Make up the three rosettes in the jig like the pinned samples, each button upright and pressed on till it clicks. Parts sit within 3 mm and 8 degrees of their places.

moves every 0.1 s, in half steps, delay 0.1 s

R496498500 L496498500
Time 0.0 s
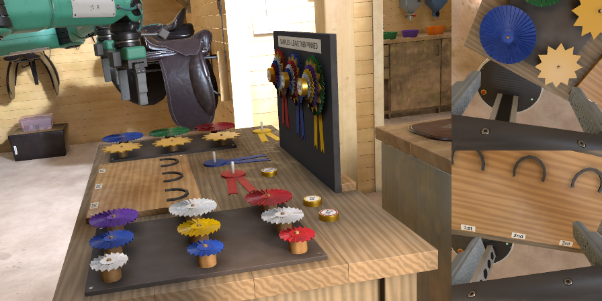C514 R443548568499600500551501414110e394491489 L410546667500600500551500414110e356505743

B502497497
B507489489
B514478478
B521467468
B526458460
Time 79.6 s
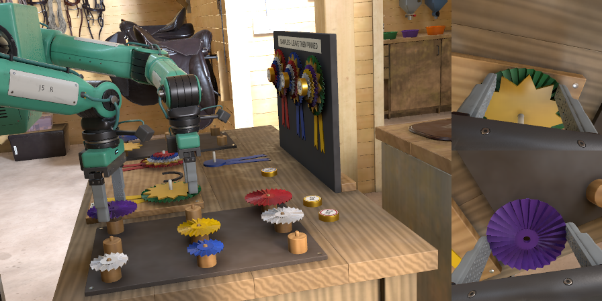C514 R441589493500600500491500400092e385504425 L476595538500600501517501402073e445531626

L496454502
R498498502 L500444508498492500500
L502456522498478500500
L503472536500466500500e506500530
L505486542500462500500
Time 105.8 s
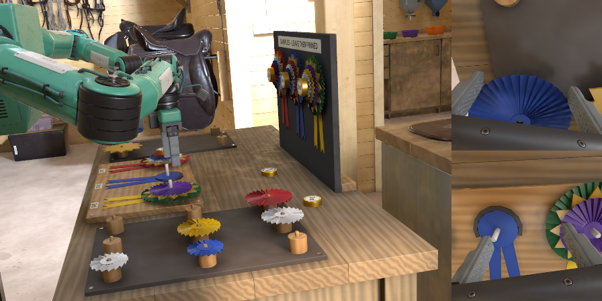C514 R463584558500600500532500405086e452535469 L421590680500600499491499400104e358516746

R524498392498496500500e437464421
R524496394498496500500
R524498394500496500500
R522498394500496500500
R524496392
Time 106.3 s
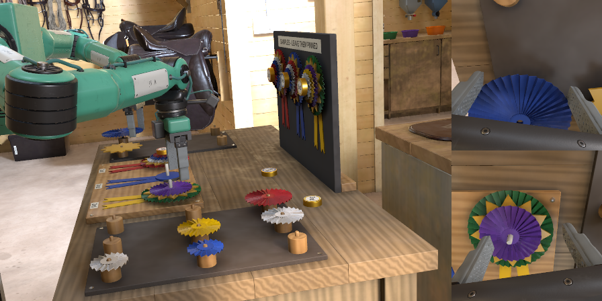C514 R471584526500600501536501407086e429525443 L421590680500600499491499400104e358516746

R524496394498496498500
R522498394
R524498394500496500500
R524496394500496500500
R522496396500496500500
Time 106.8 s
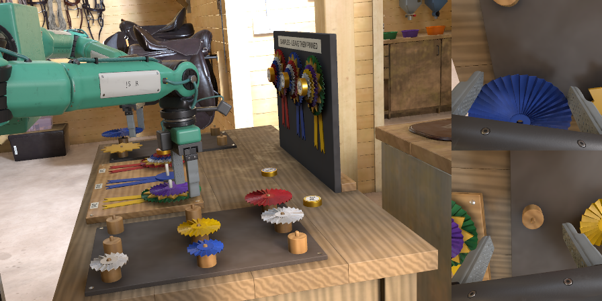C514 R478584499500600501539501408086e414519433 L421590680500600500491500400104e358516746

R522498400
R519502410498498500500
R515510426498496500500
R509522454
R504530478
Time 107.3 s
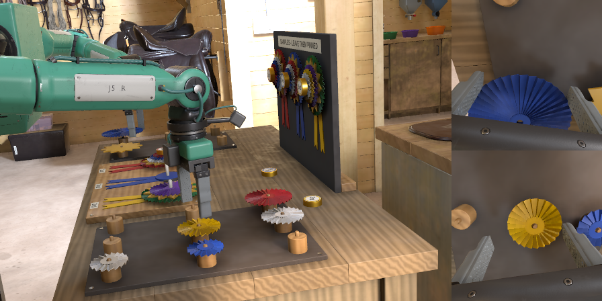C514 R484586474499600500542501409086e404515429 L421590679500600500491500400104e358516746

R500520494
R498504500500500498500
hold
hold
hold
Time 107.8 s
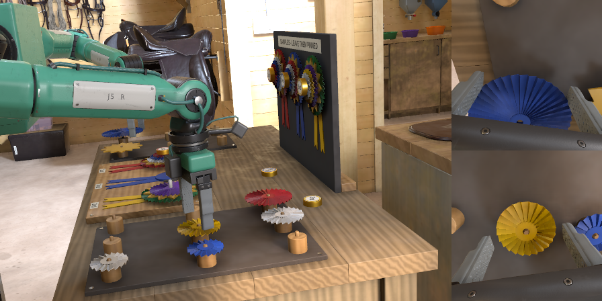C514 R484589474500600500542500409086e404515429 L421590679500600500491500400103e358516746

hold
R498498502
R498498504
hold
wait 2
R498506500
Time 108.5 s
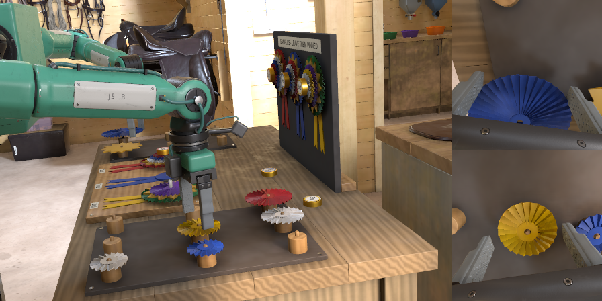C514 R484589474500600500542500409086e404515429 L421590679500600500491500400103e358516746

R500512498
R500516498
R498516500
R498510502
R498504502
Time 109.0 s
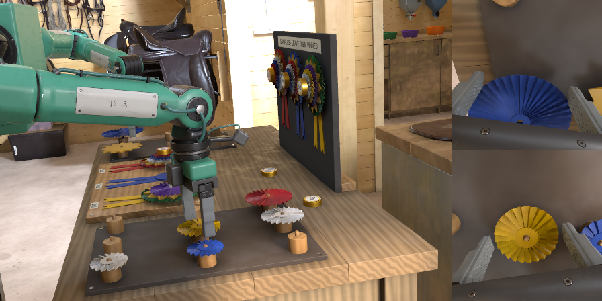C514 R484593474500600500542500409086e405516429 L421590679500600500491500400103e358516746

hold
hold
R498498500500500500485
hold
hold
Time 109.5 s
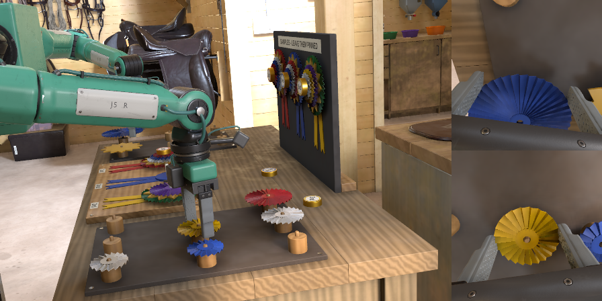C514 R484593474500600500542500409075e405516429 L421590679500600500491500400103e358516746

hold
R498498500500500500495
R498494500
R498488500
R496480500
R496476502
R498482502
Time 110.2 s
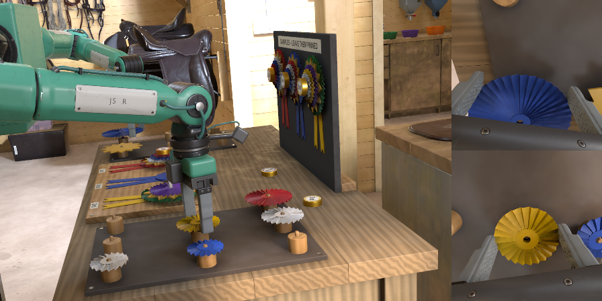C514 R484590474500600500542500409075e404516429 L421590679500600500491500400103e358516746

R500492500
hold
hold
R494480510
R490464522
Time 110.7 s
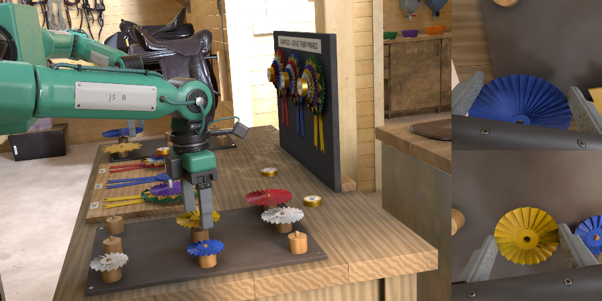C514 R484589474500600500542500409075e404515429 L421590679500600500491500400103e358516746

R483468548
R475482574e522502506
R471492590
R467496596
R465500597
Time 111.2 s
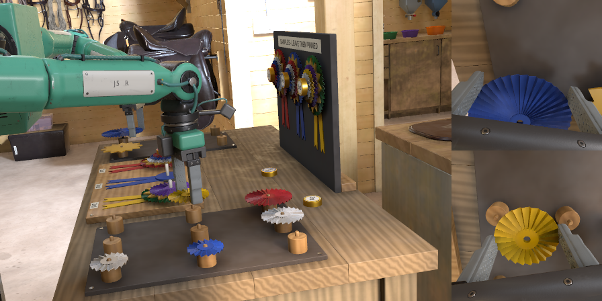C514 R477583494500600500542500409075e409517431 L421590680500600500491500400103e358516746

R465500597500500500500
R467500598
R467498598
R467498596e561522537
R469498592
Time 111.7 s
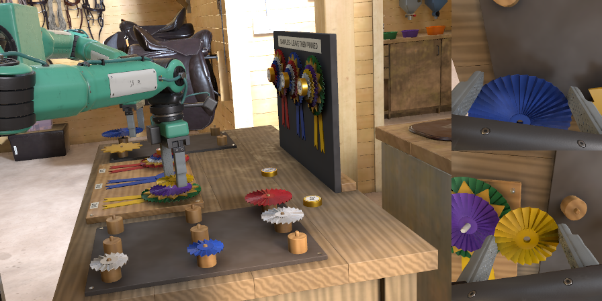C514 R468583521500600500542500409075e424523439 L421590680500600500491500400103e358516746

R473502580
R477506566
R481516544
R490522522
R494516508
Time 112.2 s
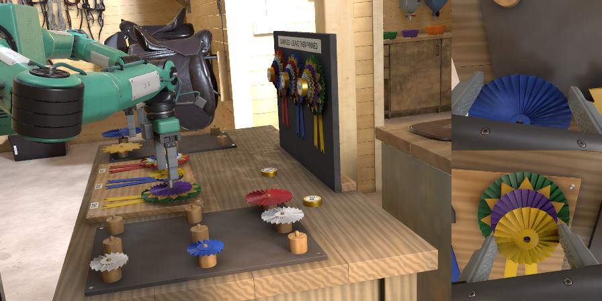C514 R463587537500600500542500409075e435529448 L421590680500600500491500400103e358516746

hold
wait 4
R500498498
hold
hold
hold
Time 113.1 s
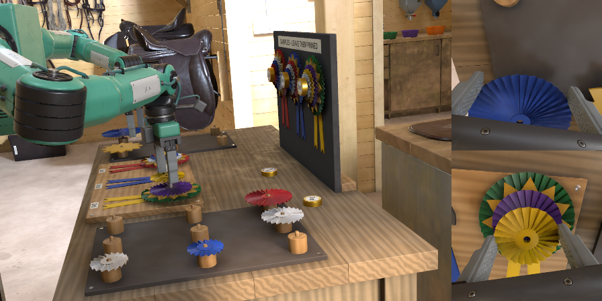C514 R463587537500600500542500409075e435529448 L421590680500600500491500400103e358516746

R502500498
R506502498
R504506500
R500508500
R498508500
R498508500
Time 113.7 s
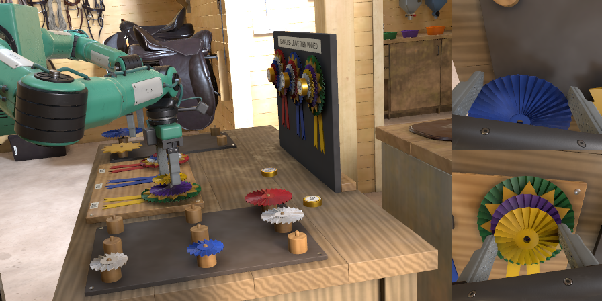C514 R464589537500600500542500409075e435530448 L421590680500600500491500400103e358516746

R498510500
R498512500
R498512500
R500508498
hold
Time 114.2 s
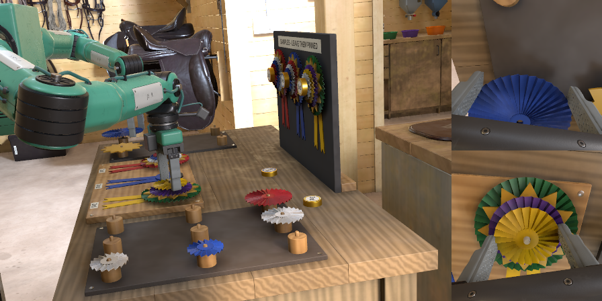C514 R464592537500600500542500409075e435531449 L421590680500600500491500400103e358516746

hold
hold
R498498500500500500510
hold
hold
hold
